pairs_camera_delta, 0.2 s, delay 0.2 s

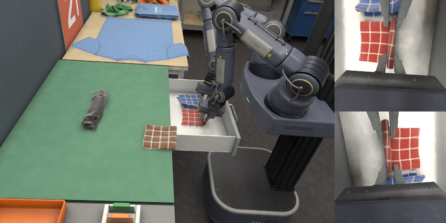R 179 -22 1352, -27 92 29, -96 -23 -17, 18. L 179 33 1281, -26 50 83, 96 22 16, 18. Base. Camera 1443, 7 -79 -61

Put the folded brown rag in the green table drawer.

R: position x=+17 y=-31 z=-28 rotation rx=-0.5 ry=+4.4 rz=-5.7 | L: position x=+16 y=-31 z=-32 rotation rx=-0.1 ry=+4.1 rz=-5.5 | base forward=+0 left=+0 turn_left=+0.0
